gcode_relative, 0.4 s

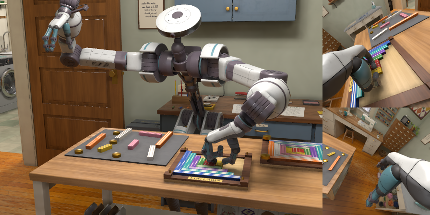R 632 -406 1258, 0 0 -100, 100 0 0, 119, tips 21 -14 152, 30 130 154, 6 130 155. L 852 480 888, -6 -5 -100, -25 97 -3, 6, tips 25 -38 134, 26 -75 136, 9 -56 79. Base. Camera 2043 883 1383, -86 -45 -23, -46 89 -1

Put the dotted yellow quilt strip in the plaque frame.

T2 G91 G1 X-0.2 Y-0.2 Z-1.6 A0.0 B0.0 C0.0 S10.2
T2 M100 (thumb) 0.1 4.2 0.5
T2 M100 (index) -0.4 -4.1 0.2
